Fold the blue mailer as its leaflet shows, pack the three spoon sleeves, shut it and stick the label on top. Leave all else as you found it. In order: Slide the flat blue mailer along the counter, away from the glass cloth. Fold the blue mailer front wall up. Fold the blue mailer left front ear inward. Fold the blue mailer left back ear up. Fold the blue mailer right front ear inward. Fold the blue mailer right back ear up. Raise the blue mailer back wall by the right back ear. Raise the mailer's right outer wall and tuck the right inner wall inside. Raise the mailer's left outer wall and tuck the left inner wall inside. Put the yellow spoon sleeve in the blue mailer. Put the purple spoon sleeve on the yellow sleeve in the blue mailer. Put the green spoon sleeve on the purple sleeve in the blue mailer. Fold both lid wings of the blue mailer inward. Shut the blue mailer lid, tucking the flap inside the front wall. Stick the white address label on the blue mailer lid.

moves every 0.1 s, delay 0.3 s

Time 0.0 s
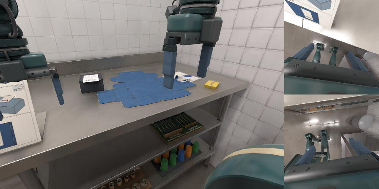C526 R527528325499600499580501560110e593490292 L437544319501600500580499560110e413502248 E464526

hold
R500499500 L500499500
R500495500e500495500 L500495500e500495500
R500490500e500489500 L500490500e500489500
R500485500e500484500 L500484500e500484500
R500480500e500481500 L500480500e500481500
R500476500e499478500 L500476500e501478500
R500474500e499477500 L500474500e502477500
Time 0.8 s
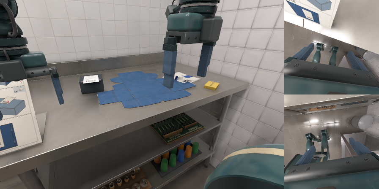C526 R527528325499600499580501560110e593490292 L437544319501600500580499560110e413502248 E464526

R500476500e499478500 L500476500e501478500
R500478500e500479500 L500478500e500479500
R500479500e500479500 L500479500e500479500
R500479500e500479500 L500479500e500479500
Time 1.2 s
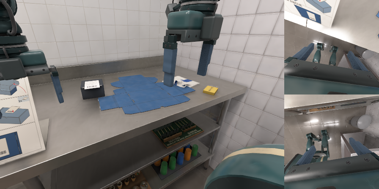C526 R527526325499600499580501560110e593488292 L437542319501600500580499560110e414501249 E464526

R500480500e500479500 L500480500e500479500
R500479500e500479500 L500479500e500479500
R500479500e500479500 L500479500e500479500
R500478500e500479500 L500478500e500479500
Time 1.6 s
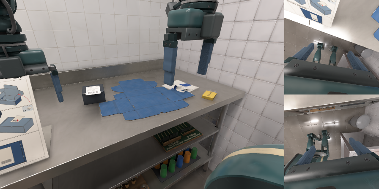C526 R527526325499600499580501560110e593489292 L437542319501600500580499560110e414502249 E464526

R500480500e500479500 L500479500e500479500
R500480500e500479500 L500480500e499479500
R500479500e500478500 L500480500e499479500
R500478500e500478500 L500479500e500478500
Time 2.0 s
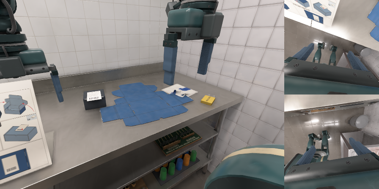C526 R527526325499600499580501560110e593489292 L437542319501600500580499560110e414502249 E464526

R500478500e500478500 L500478500e500478500
R500478500e500478500 L500477500e500478500
R500479500e500478500 L500479500e500478500
R500479500e500479500 L500479500e500478500
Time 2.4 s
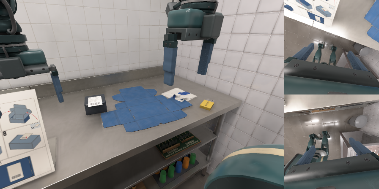C526 R527526325499600499580501560110e593488292 L437542319501600500580499560110e414501249 E464526

R500479500e500479500 L500479500e500479500
R500479500e500479500 L500479500e500479500
R500480500e500479500 L500480500e499480500
R500482500e501480501 L500482500e499480500
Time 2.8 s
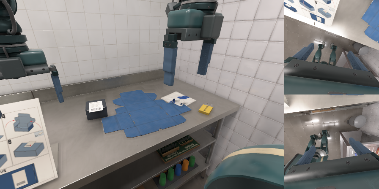C526 R527526325499600499580501560110e593488292 L437542319501600500580499560110e414501248 E464526

R500486500e502482501 L500486500e498482500
R500492500e501488501 L500492500e498488500
R500497500
hold
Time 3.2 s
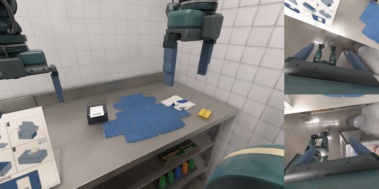C526 R527527325499600499580501560110e593490292 L437543319501600500580499560110e414502249 E464526

hold
hold
hold
L500499500
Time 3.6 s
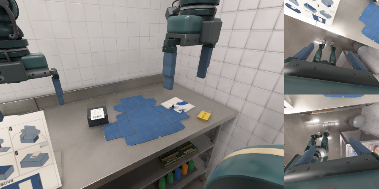C526 R527528325499600499580501560110e593490292 L437544319501600500580499560110e413503248 E464526

B503497498
B509491494
B516484490
B522478486
B526473483
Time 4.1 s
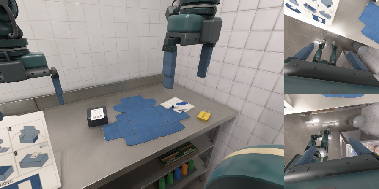C526 R527528325499600500580501560110e593490293 L437544319501600500580499560110e413503249 E464526

B530469481
B533466479
B535463477
B536462476
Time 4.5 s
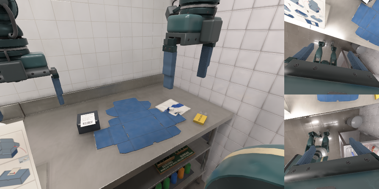C526 R527528325499600500580501560110e593490292 L437544319501600500580499560110e413502249 E464526

B536461476
B535463477
B533466479
B530470481
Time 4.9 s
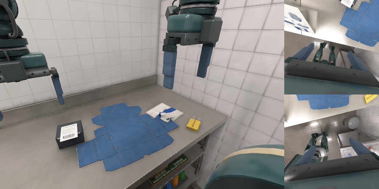C526 R527528325499600499580501560110e593490292 L437544319501600500580499560110e413502248 E464526

B526473483
B520479487
B515484490
B509491494
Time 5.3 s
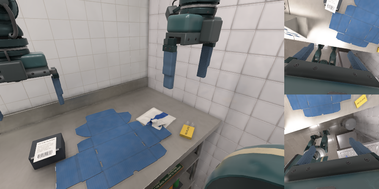C526 R527528325499600499580501560110e593490292 L437544319501600500580499560110e413502248 E464526

hold
hold
hold
hold
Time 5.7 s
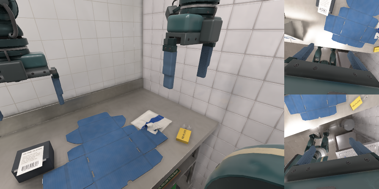C526 R527528325499600499580501560110e593490292 L437544319501600500580499560110e413502248 E464526

hold
hold
hold
hold
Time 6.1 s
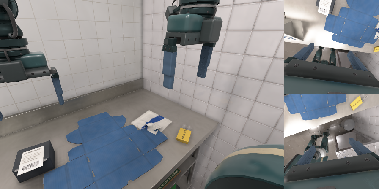C526 R527528325499600499580501560110e593490292 L437544319501600500580499560110e413502248 E464526

E506512
E519538
E534569
E543589
E542587
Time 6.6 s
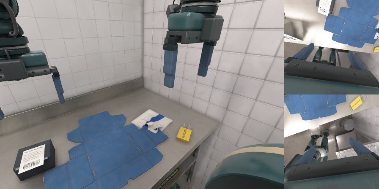C527 R528528324499600499581501559110e594490291 L438543320501600500581499559110e413502249 E464527

E530563
hold
hold
hold
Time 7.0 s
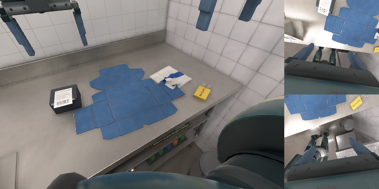C548 R545520321499600500590501543110e604482276 L455536333501600500590499543110e419495269 E474548

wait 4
R501500501
R504499506501502502500
R509498513503505505500
R516497521504507508500
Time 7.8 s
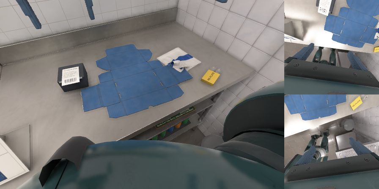C551 R548519321499600500591501541110e605481275 L458535335501600500591499540110e420494272 E476551

R523497529505509511500e517519500
R530499536506512513500e520524500
R537503542507514514500e523530502
R543510546507516515500e524537506
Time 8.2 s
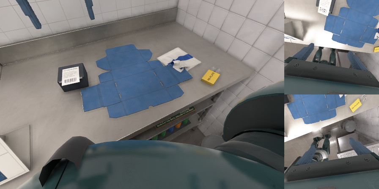C551 R551519326493600503593505536110e608485275 L458535335501600500591499540110e420494272 E476551

R548518550506517515500
R551529554505518514500
R550541556503518513500e516550517
R546553556501518511500e510550523
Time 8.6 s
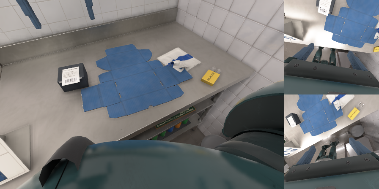C551 R568521345473595517596525516110e620502277 L458535335501600500591499540110e420494272 E476551

R539565556499516508500e504551527
R528574554497514505500e498550531
R515579551496512502500e490546535
R503580549496509498500e484543538
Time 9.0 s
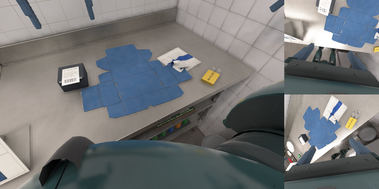C551 R586536365462589527591540496110e624517283 L458535335501600500591499540110e420494272 E476551

R494579545496506494500e477538540 Le500498500
R484570542497502491500e473529538
R478561539498500488500e468522540
R475551536499498486500e466516536
